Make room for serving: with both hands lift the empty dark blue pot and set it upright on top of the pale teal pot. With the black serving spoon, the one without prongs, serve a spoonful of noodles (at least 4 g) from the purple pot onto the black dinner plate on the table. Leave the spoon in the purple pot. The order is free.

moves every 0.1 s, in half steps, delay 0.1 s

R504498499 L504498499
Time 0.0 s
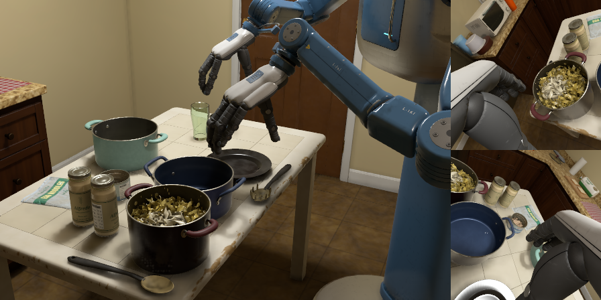C524 R506625663501600500405500469136t521485675i530648677m506649678r482650673l460647646e590577770 L515623543501600499595500531136t521516675i530351677m506351678r482350673l460353646e604592461

hold
Ri501500500m501500500r500485502l500497502
Ri503500500m502500500r501441491l502469509 L502498498
Rm503500500r502417458l509424494
Ri502501500r503432425l510415454
Rr502471436l506449436
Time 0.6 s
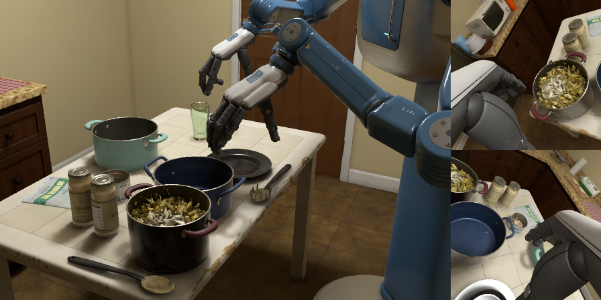C524 R506625663501600500405501469136t521485675i533648677m508649678r484571644l467585649e590577770 L514623543501600499595499531136t521516675i530351677m506351678r482350673l460353646e604592461

Ri501500500l501487452
Rr501500493l500501483
Rr501500498l501500495
R497496496500498500500l501500497 L505498503500502502500t500497501i500503501m500504500r500504500l500503501
R493496493500496500500 L505498509501504504500t500493501i500507501m500507500r500507500l500505503
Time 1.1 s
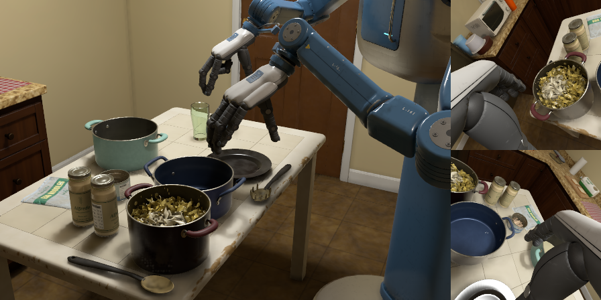C524 R506625663501600500405501469136t521484675i534647678m509649678r486557595l470554588e590577770 L514622543501600499595500531136t521515675i530351677m506351678r482350673l460353646e604592461

R482496488500492500500l501501498 L507498517501510508500t500490501i500510501m500510500r500510500l500507504
R471496482500488502500 L510498529502516514500t500490500i500510500m500510500r500510500
R456492476500484502500l500501499e452516479 L512498539503520518500t500490500i500509500m500511500r500510500l500506503
R445492468500480500500l500501499e445528472 L515498546503522520500t500490500i500509500m500511500r500510500l500506503
R438492463498476500500e444538460 L516498550503526522500t500490500i500510500m500511500r500510500l501508503
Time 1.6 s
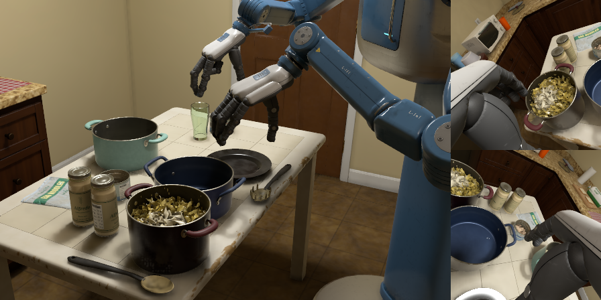C524 R497625658501600501409501459136t521484675i534647678m509649678r486557594l470555586e582577768 L516622551490599501598510518111t522500677i530367678m506367678r482366673l460363651e607593461

R432490462498476502500e441538456 L514498551505526523500t500490500i500510500m500510500r500511500l501508503
R431490460498476502500e437532455 L516498552505526523500t500489500i500510500m500510500r500511500l500507502
R431490458498474502500 L516496552505528523500t500489500i500510500m500510500r500511500l500508501
R431490458496474503500 L516498552505528523500t500490500i500511500m500511500r500510500l500509501
R431490460496474503500 L514498551506526525500t500490500i500511500m500511500r500510500l500510500e531506493
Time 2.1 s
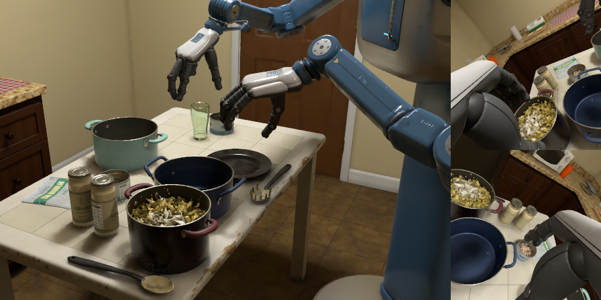C524 R478623647501600501422502438136t521484675i534647678m509649678r486557594l470556585e564585756 L518621566470595508595530493078t522483677i530384678m506384678r482384673l461377655e614596460

R431490460498474502500 L516500552505526523500t500491500i500511500m500511500r500510500l500510500
R431492460498476502500 L514498551505528523500t500491500i500511500m500510500r500511500l500510500
R433492459498476502500 L514500551505528523500t500491500i500506500m500510500r500511500l500510500
R436492461498476502500 L513500549505528523500t500491500i500506500m500505500r500505500l500510500
R444492466497480505500 L513500545505524521500t500501500i500502500m499500500r500504500l500505500
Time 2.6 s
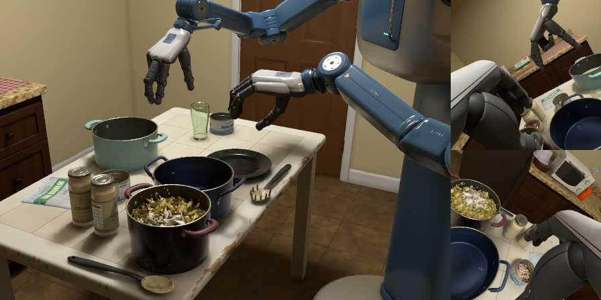C524 R459622637501600501439502421136t521484675i534647678m509649678r486557594l470556585e547588742 L520621581454586520582550471047t522469677i530400678m506401678r482401673l461394655e621599460

R455492472497484505500 L512500539505522518500t500491498i500509498m500503499l500505500
R469494480498488502500 L511498531504518514500t500499500i500502500m500502500l500501500e506502499
R480494487500492502500 L507498519503510510500m500501500l500502500e504500497
R491496491 L505500507503506506500t500491498i500505499m500503499
Lt500499500i500499500m500501500
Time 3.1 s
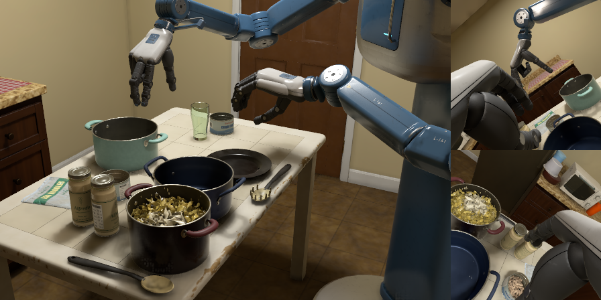C524 R448621631501600501450501413136t521484675i534647678m509649678r486557594l470556585e537589731 L521621591447579530569561461039t522464676i530404678m506403678r482403673l461399655e624601460

R504498497498500502500 Li500498500l500501500
L502498500m500499501
R504498499500500500500
hold
hold
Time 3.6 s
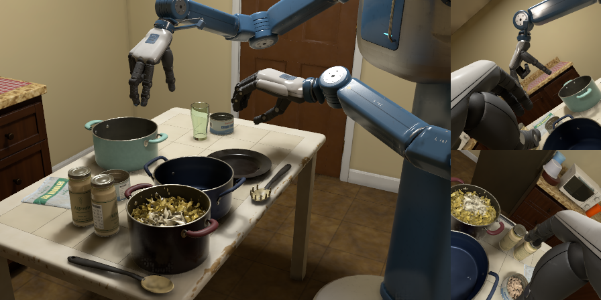C524 R448621630500600500450500413136t521484675i534647678m509649678r486557594l470556585e537589731 L521621591447579530568561460038t522463676i530404678m506404678r482403673l461400655e624600460

L504496497
hold
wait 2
R502500500 L504500499
R502508500e497516492 L504508499e498512500
R504520497e495528493 L502520500e498524498
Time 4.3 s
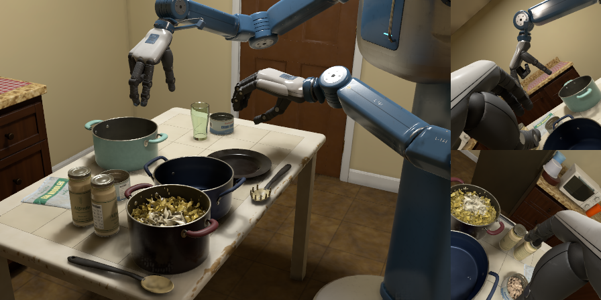C524 R448621631500600500450500413136t521484675i534647678m509649678r486557594l470556585e537589731 L521621591447579530568561460038t522463676i530404678m506404678r482403673l461400655e624600460

R504530497e495538493 L502532498e496534499
R502538498e495542493 L502540498e498538498
R502548500e499546494 L504548497e502544502
R504550499e499546494 L504550499e504544501
R504542499e497544494 L504544499e500542502
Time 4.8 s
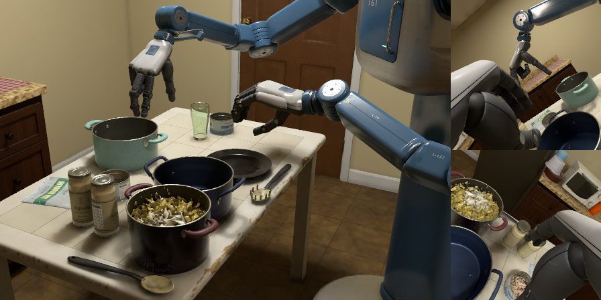C524 R448631630500600500450500413136t521484675i534647678m509649678r486557594l470556585e537599731 L521631591447579530568561460038t522463676i530404678m506404678r482403673l461400655e625610460

R504536497e495542495 L502538500e496540501
R502536498e495542495 L502538498e496538499
R502536500e495542495 L502536498e496538499
R502536500e497542494 L504538497e496538499
R504538499e497544494 L504540499e498540500
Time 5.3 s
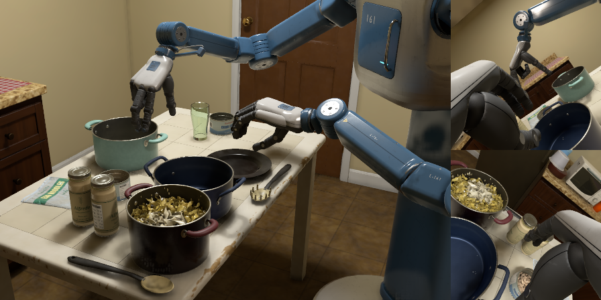C524 R448643630500600500450500413136t521484675i534647678m509649678r486557594l470556585e538610731 L521643591447579531568561460038t522463676i530404678m506404678r482403673l461400655e625622460

R504536497e495542495 L502538500e496538501
R502536498e495542495 L502538500e496538499
R502536500e495542495 L502538498e496538499
R504538499e497544494 L504538497e498540498
R504538499e497544494 L504538499e498540498
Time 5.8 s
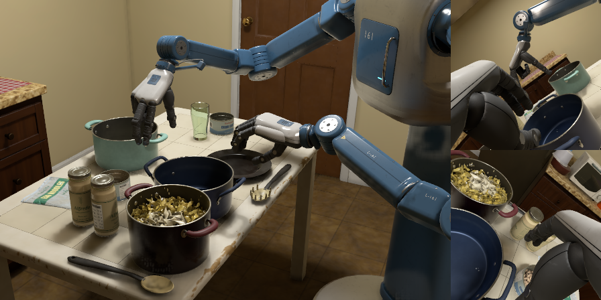C524 R448654630500600500450500413136t521484675i534647678m509649678r486557594l470556585e538622731 L521654591447579531568561460038t522463676i530404678m506404678r482403673l461400655e625633460

R502538498e497542494 L502540500e496540501
R502536498e495540495 L502538500e496538501
R502536500e497540494 L502536500e498538498
R504536499e497542494 L504536497e498536498
R504530499e495540495 L504530497e493534497
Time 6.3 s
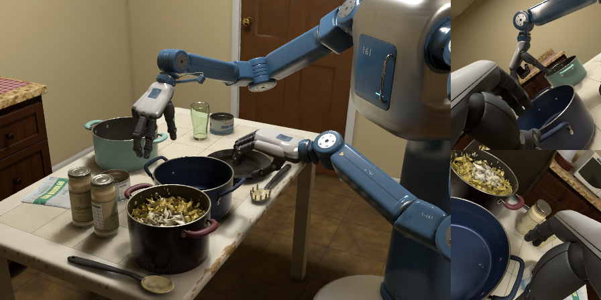C524 R448665630500600500450500413136t521484675i534647678m509649678r486557594l470556585e538633731 L521665591447579531568561460038t522463676i530404678m506404678r482403673l461400655e625644461

R502518498e493532495 L502520500e490528498
R502506498e493518495 L502508500e492514499
Le496502499
hold
hold
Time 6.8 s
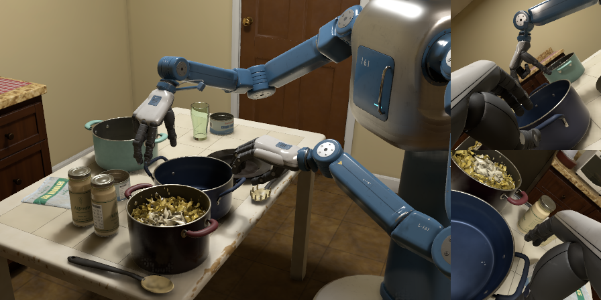C524 R448670630500600500450500413136t521484675i534647678m509649678r486557594l470556585e537639731 L521670591447579531568561460038t522463676i530404678m506404678r482403673l461400655e624650460

R502500500
R502500500
R504504497 L500502500
R504512497t500501500i500499500m500499500 L498506502
R503524495 L495512505
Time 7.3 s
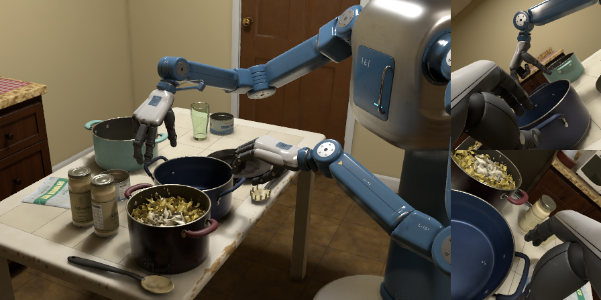C524 R448671630500600500450500413136t521484675i534647678m509649678r486557594l470556585e537639730 L521670591447579530568561460038t522463676i530404678m506404678r482403673l461400655e624650460

R503534495t500502501m500497500 L489518506
R503540495 L485522508
R502542498 L485524508
R502534500 L485524508
R502522500 L487522508
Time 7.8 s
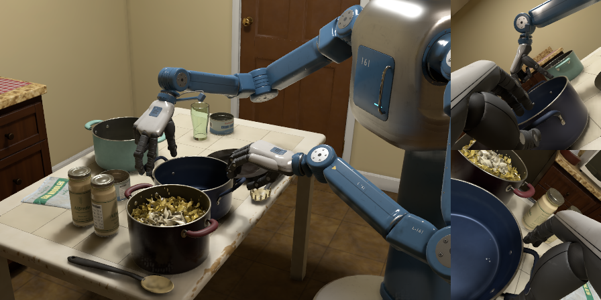C524 R449681630500600500450500413136t521486676i533640680m509646678r486557594l470556585e539642730 L517676593447579530568561460038t522463676i530404678m506404678r482403673l461400655e623653463

R502510500 L491518505
L494510503e495506507
L498504500502498500500e494502503
hold
L502500500
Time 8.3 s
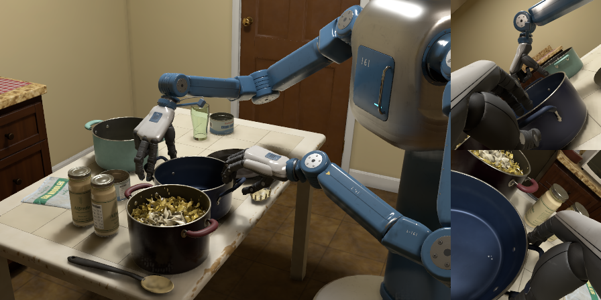C524 R449684630500600500450500413135t521487676i533640680m509646678r486557594l470556585e540644730 L515680594447579531569561461038t522463676i530404678m506404678r482403673l461400655e622656466

Rt500502500 Lm500501500l500501500
Rt500505501i500502499m500496500 Lt500496500i500503500m500504500r500504500l500504500
Rt500508501i500499499m500492500 Li500504500m500505500r500505500l500505500
Rt500510501i501500499m500490500 Lt500496500i500504500m500505500r500505500l500505500
R504498499t500508500i501508498m500490500 Lt500497500i500504500m500505500r500505500l500505500
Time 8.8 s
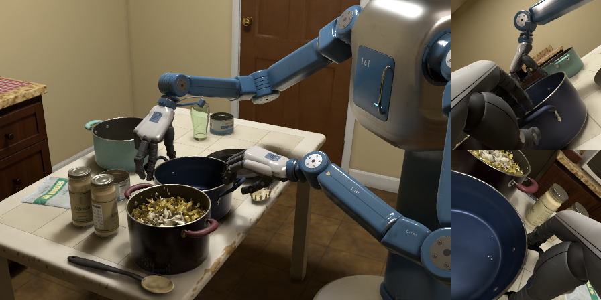C524 R448684630500600500450500413125t521493677i533637680m509640678r486557594l470556585e540644730 L514680595447579531569561461031t522460676i530407678m506408678r483408673l461405655e622656466

Rm500490500 Lt500497500i500504500m500505500r500505500l500505500
Rt500499498m500489500 Lt500497500i500504500m500505500r500505500l500505500
R502498498t500492499i500502499m500499500 Lt500496500i500504500m500505500r500505500l500505500
Rt500512502i499492502m500493499r499501497l500500497 Lt499496500i500504500m500505500r500505500l500505500
Rt501531502i499485503m500486498r500500496l501500496 Lt499496500i500505500m500505500r500505500l500505500
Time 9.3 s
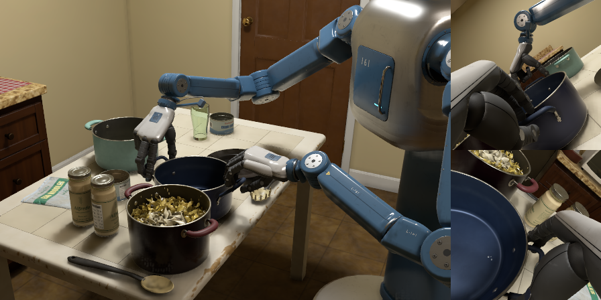C524 R449684630500600500450500413119t521495677i534642679m509629678r486557594l470556585e540644730 L514680595447579531569561461019t522455676i530413678m506416678r483416673l461413655e622656466

Rt501542500i499484503m500481498r500500496 Lt500496500i500505500m500506500r500505500l500505500
Rm500482498r500500496l501501496 Lt500496500i500505500m500506500r500505500l500505500
Rt502538498i498485501m501482498r500500496 Lt500496500i500505500m500506500r500500499l500505500
Ri498486501r500500496l501501497 Lt500501500i500505500m500501499r500499499l500505500
Ri498486501m501484498r500501496l500501497 Li500505500m500500499
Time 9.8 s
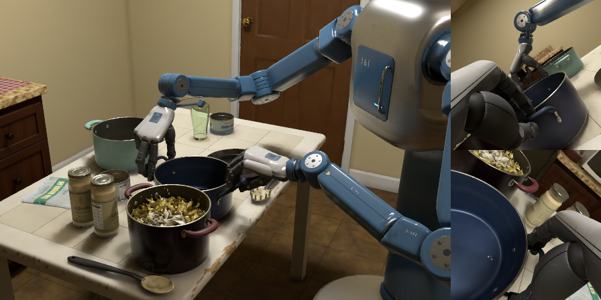C524 R449685630500600500450500413105t521503678i534635681m508624678r486557587l470557579e540644730 L514680595447579531569561461007t521451677i530421678m506424679r482419673l460421655e622656466

Lt500497499m500503499
Ri498486501r499501496l500501497 Lt502481495i500508497m500507498r500501500l500503500
Lt503467488i499515493m501511496r500503499
Ri498487501r499501497l500501497 Lt505460482i498519490m501513493r501504498
L502496500t504462483i498519491r501505498
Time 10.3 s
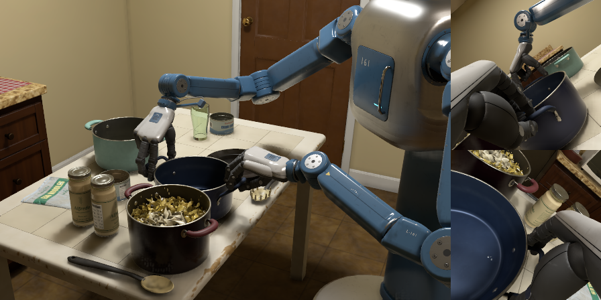C524 R449685630500600500450500413105t522502678i534634681m508623678r486558582l470558574e541644730 L514681595447579531569561461001t521447676i530424678m506425679r482419672l460426655e622656466

Rt502539499i498487501r500502498l500501498 Li499520491m501513493l501501500
L504494499m501506497l501502499
L502496500t504469486i499518492
Rt500539499i497486501r499502499 L502498500m501506497
L500500500l501501500
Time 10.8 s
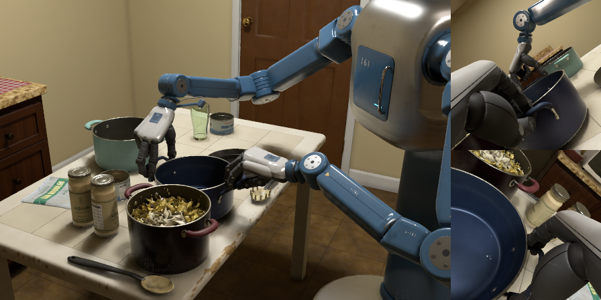C524 R449685630501600500450500413105t522503678i535634681m508623678r486560580l469559572e540644729 L514681595447579531568562461000t522440674i530426676m506431676r483419672l460426655e622656467

L500500500m500507497
L498502500
L498502500
L498502502
L498500502i499518492
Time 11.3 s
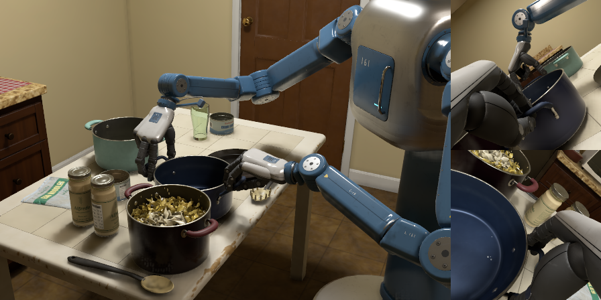C524 R448685630501600500450500413105t521503678i534634681m507623678r485561579l469560572e540644729 L513683595446579530568562461000t522440674i529426676m506432676r483420672l460426655e622657467

L498500500
Rt503539499i497487501m502485498
hold
R506494497 L500494500
R506490497 L500490500l502502499
R506482497 L500482500
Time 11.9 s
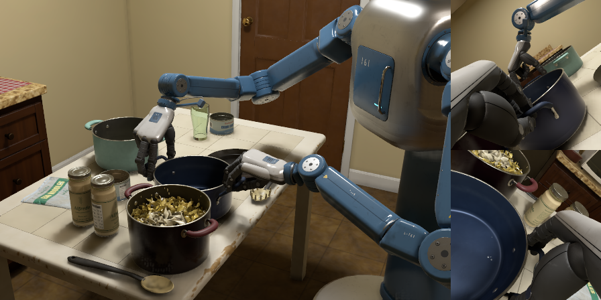C524 R448684630500600500450500414105t521503678i534634681m507623678r485561579l469560572e541644730 L513683596446579530568562461000t522440674i530427676m506432676r483421672l460426655e622657468

R506472497 L502474500
R506464497 L502468500l502501500
R506460497 L502464500
R505460495 L502464500500500500500
R505462495 L502464500r500503499e476480491
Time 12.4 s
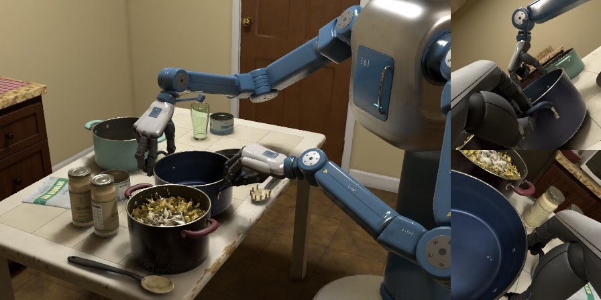C524 R448679630501600501450501414105t521503678i534634681m507623678r485561579l469560572e539642730 L513678596446579531568562461000t522440674i530427676m506432676r483421672l460427655e620656467

R506472497 L502476500
L500486500l503501499
Ri496487501
hold
R503490495 Ll502500500
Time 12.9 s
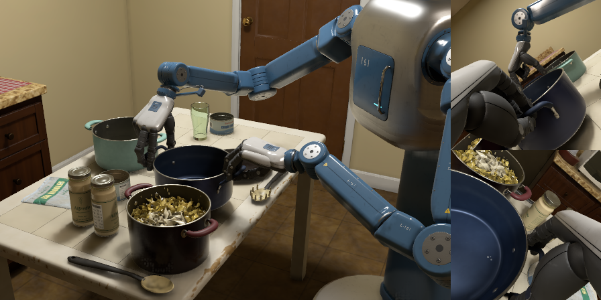C524 R448675630501600501450501414105t521503678i533634681m507623678r485561579l469560572e538640730 L513673596446579530568562461000t522440674i530427676m506432676r483421672l461427655e617653466

R502486500 L500490502
R499480504 L495482505
R494466513498502502500 L488470514502502500500
R487454524 L481458521502504500500
R481442535498502502500 L472444528500504500500
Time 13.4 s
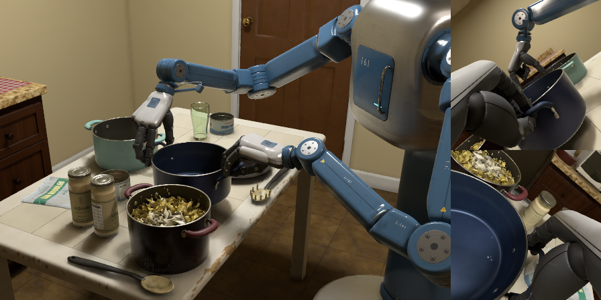C524 R447671633501600500449501414105t520503678i533634681m507623678r485561579l469560572e537639731 L511670598446578531568562460000t522440674i530427676m506432676r483421672l460426655e615653466

R476432544498504502500 L465432536500504498500e413464513
R471422549498506502500 L461424540502506498500l503501499
R471418551500506502500 L459420540502506500500t504468485
R471422551500506502500 L460424542500506500500
R469426553498506502500 L458430543500506500500l503500500
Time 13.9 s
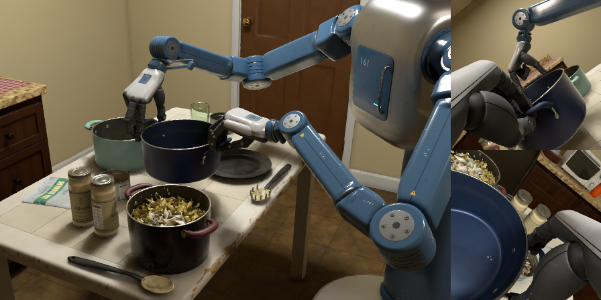C524 R438655646501600501445501417105t520503678i533635681m507624678r485561579l469560572e534631735 L500653608448578534566562457000t522440674i530427676m506432676r483421672l461426655e595645471

R466438560498506502500 L454442547502508500500e420454530
R465452564500506502500 L451456550502508500500
R462468568500508502500 L445470553502508500500
R458478573500510502500 L441480555502510500500l502500500
R459486575498510502500 L439488555502510500500
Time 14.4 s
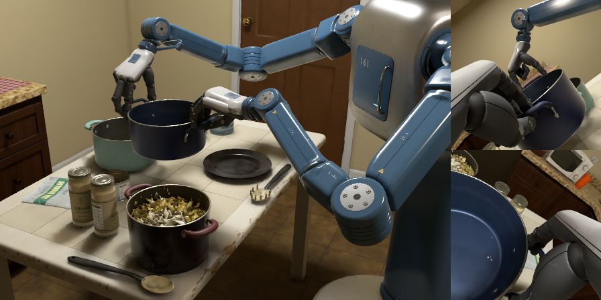C524 R427644664501600500439501421105t520503678i533634681m507624678r485561579l469560572e531623738 L486643621451579537563561452000t522440674i530427677m506432675r483422672l461426655e575635480

R459488575499510504500 L439492555502510500500e443466549
R459488575501510504500 L440492557502510500500i498518492m501506497e445464549
R457486575501510504500 L440492557502510500500e445464555
R459488575501510504500t505539499i497487501m503484497 L439492555502508502500e448464556
R459488575501510504500 L440492557502508502500e448460558
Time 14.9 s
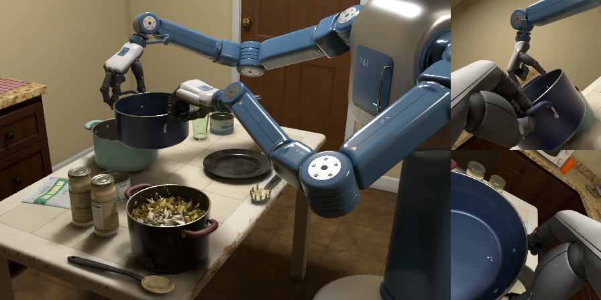C524 R413644685502600500432501427105t520503678i533634681m507624678r485561579l469560572e530618739 L468642638455579542558561446000t522440674i531427677m507432676r483422672l461426655e560626493

R459488575501510504500 L440492557502510500500e449456562
R459488575501510504500 L440492557502510500500e451452566
R459488575501510504500 L440492557502510500500
R458488573501510506500 L440492557502508500500
R458490573501510506500 L440492557502508500500
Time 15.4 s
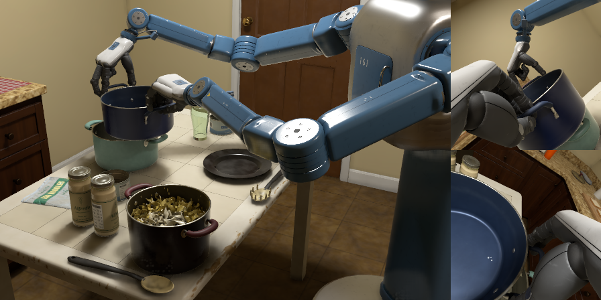C524 R400644707502600499425501433105t520503678i533634681m507623678r485561579l469560572e526612737 L450642654459579546552561441000t522440674i531427677m507433676r483422672l461426655e546613509

R460490571501508504500 L444494557502508500500
R465492562501508504500 L449496552502506502500
R469496553503508506500 L456500545500506502500
R477500538 L468502533
R483500525t505540499i496487501 L479500523502500500500
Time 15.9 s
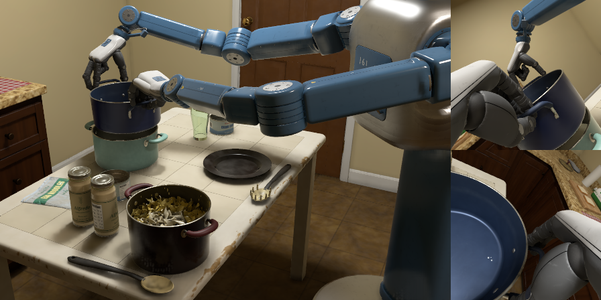C524 R389646725502600499421501439105t520503678i533634681m507623678r485561579l469560572e518604731 L435644669462579549547562437000t522440674i531427677m507433676r483422672l461426655e536595529

R492498513 L490506514
R497494505501502504500 L497502508
R502492500 L503500504
hold
hold
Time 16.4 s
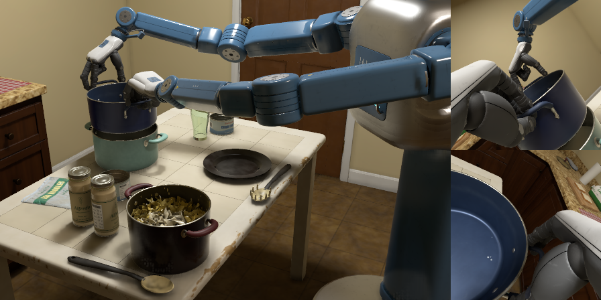C524 R386647729502600500420501440105t521503678i533635681m507623678r485561579l469560572e514600727 L431645672462578550547562438000t522440674i531427677m507433676r483421672l461426655e535592536

L510496501500500498500
R505490493501500504500
L508496499
R505490495
R507490495 L510498499
R507492493 L510502499500500500500
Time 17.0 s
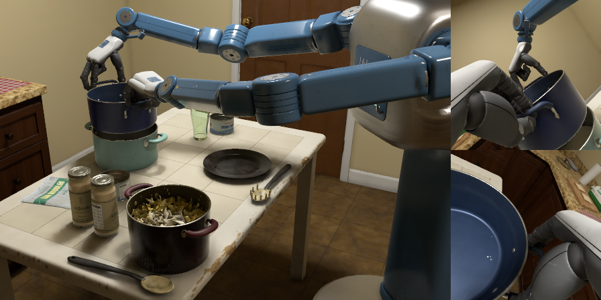C524 R386648729501600500420501439105t522503678i533635681m507623678r485561579l469560572e514600727 L431645672462578549547562437000t522440674i531427677m507433676r483421672l461426655e535592537

R507498493501500504500 L510508499
R509500493501500506500 L512514496500500500500
R509504493 L512516496502500502500
R509504493 L512516498
R507504493499502504500 L510514499
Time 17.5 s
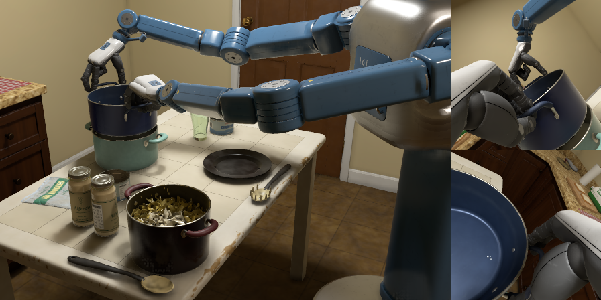C524 R387650728500600501421500439105t522503678i533635681m507623678r485561579l469560572e516603729 L432649671461578550546563438000t522439674i531427677m507433676r483421672l461426655e536598536

R505504495 L508512499
R506506497501500504500 L508512501
R505504495 L508510501
R505502495 L508508499
R505498495 L508506499
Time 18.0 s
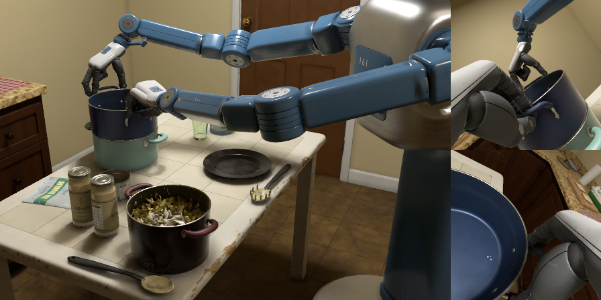C524 R387654728499600501420500439105t521502678i533634681m507623678r485561579l469560572e517606729 L432653671461577550546564438000t522439674i531427677m507433676r483421672l461426655e537602536

hold
R503500495 L506504499500500498500
Rt503540499i496487501
Li497519492
hold
